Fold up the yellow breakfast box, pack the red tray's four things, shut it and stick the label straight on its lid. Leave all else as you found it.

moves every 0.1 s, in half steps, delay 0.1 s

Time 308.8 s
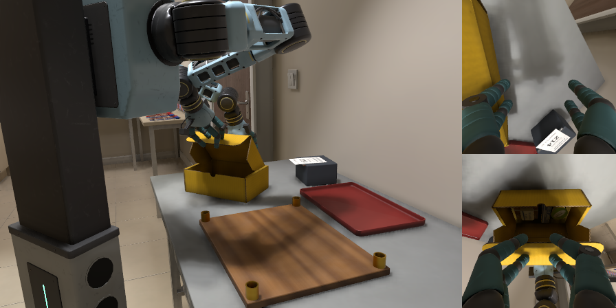C514 R478554512532579552414500552032t518476631i519524631m481524631r481476631e527481467 L505575560525593529546463581087t519552631i519449631m481448631r481551631e423490533

R498570498491500506500
R501570504482500512500
R503552505482500512500
R503532505
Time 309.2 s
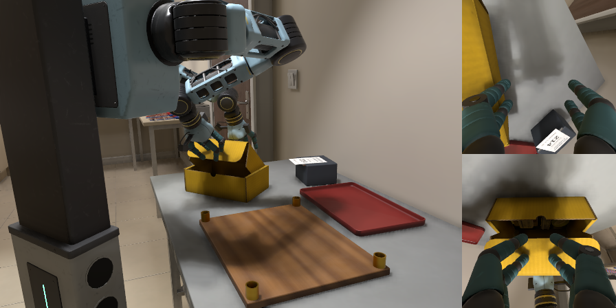C514 R477564512530581550414500552032t518476631i519524631m481523631r481475631e527486467 L505575560525593529546463581086t519552631i519450631m481449631r481551631e423490533

Rm500502501
Li500498500
hold
hold
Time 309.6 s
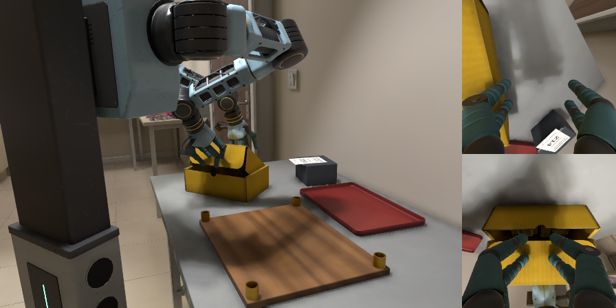C514 R477567512528584547414499552032t518476631i519524631m481523631r481475631e527487467 L505575560525593529546463581086t519552631i519450631m481449631r481551631e423490533

R502502502m500503501r500501500 L497486496500498500500i500497500
R503504504 L494474491498498502500
R503504504498498500500 L488468482495498507500
Re496492503 L484470473492500512500
R500502500 L481472465490500512500i500496499e498474502
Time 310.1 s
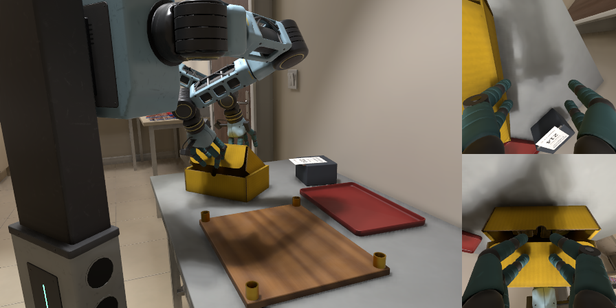C514 R478568512527584547414499551032t518476631i519524631m481524631r481476631e527487467 L504572559523593528546464581085t519552631i519451632m481449631r481551631e422487534

R500502500 L478474462488500513500i500495499
R500504500 L476474462488500511500
R500506500498500500500 L476476464487500509500i500493498
R500514500496500501500 L480488469i500492498
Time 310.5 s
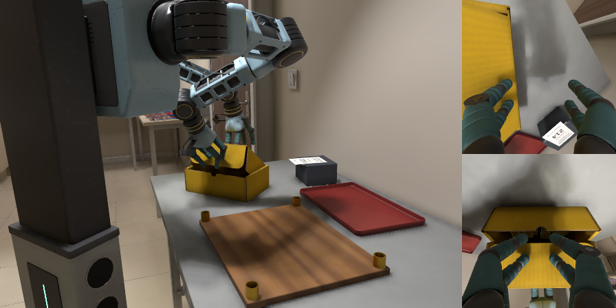C514 R478568512527584547414500551032t518476631i519524631m481525631r481476631e527486467 L501568553517596522548472583084t519552631i519452632m481450631r481551631e421483535

R498522498493500504500m500501500r500499500 L485502475i500491498m500497500
R497530495 L488514480496500503500m500496500
R494532491495500503500 L491520484i500489498m500495499
R491528486 L491524486i500488498m500493499
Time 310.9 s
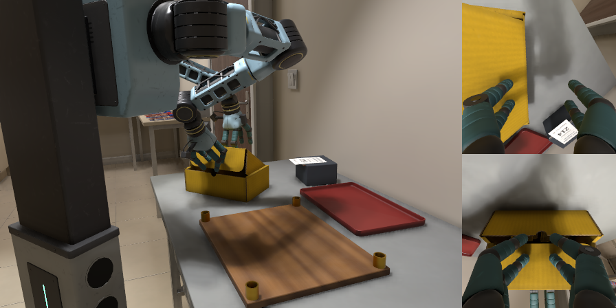C514 R477572511526586544414500551032t518476631i519524631m481525631r481476631e526488467 L499567550515597519549475584082t519552631i519453631m481453632r481551631e420483536

R488522480r500499501 L493526487i500486498m500492499
R481510467 L494524489i500485498m500491499
R475498458 Li500484498m500490498
R479492466m500499500 Li500485498m500491498
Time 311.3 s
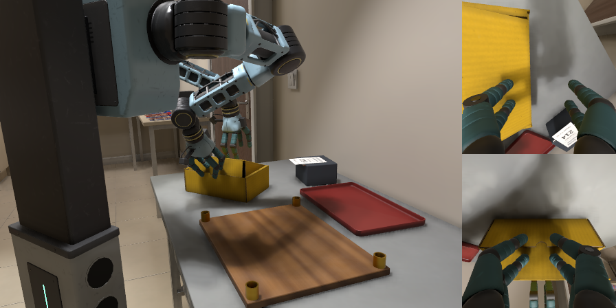C514 R475575508526586544414500551032t518476631i519524631m481525631r481475631e525491468 L498570549514597519549477584086t519552631i519450631m481449631r481551631e421484535

L498508498502500498500m500497499
Li500493499m500503501
Rr500501499 L500504500i500497500
Li500499500m500504501
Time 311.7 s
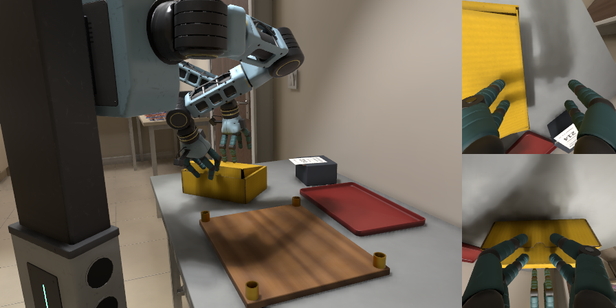C514 R473574505526586544414500551032t518476631i519524631m481524631r481475632e525491468 L498571548514597518549477584095t519552631i519441630m481445630r481551631e421485535

Li500501500
R497496496 L498502500t500494500i500506501m500506500r500495500
R497486495 L492488510t500488500i500515501m500512500r500489500
R496476491 L484472520t500488500i500516501m500512500r500489500
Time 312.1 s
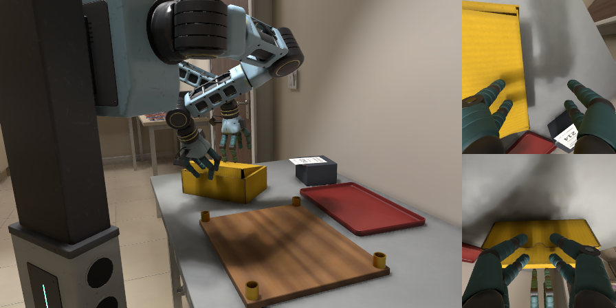C514 R473574504526586544414500551032t518476631i519524631m481524631r481476631e525491468 L498571548514597518549477584085t519546631i519445630m481452631r481547631e420484535

R494466489 L475454529t500488500i500514501m500512500r500489500
R493464487 L473448530t500488500i500513500m500512500r500489500
R494472491 L478458523t500488500i500513500m500512500r500488500
Lt500488500i500512500m500512500r500488500
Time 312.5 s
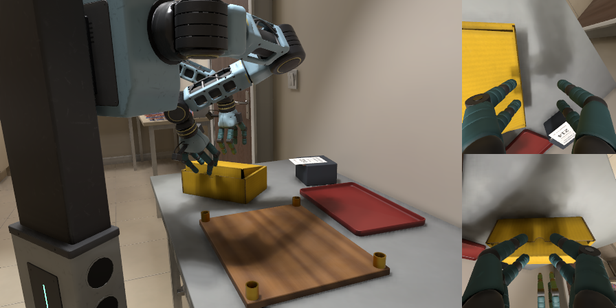C514 R472569503525586544414500551032t518476631i519524631m481524631r481476631e526489468 L494564553515597519549476584052t519531631i519462631m481466631r481534631e415480538

Lt500495500i500512500m500511500r500489500
R500496498 Lt500495500i500511500m500505500r500494500
R500498498 Li500505500m500505500r500495500
Li500505500
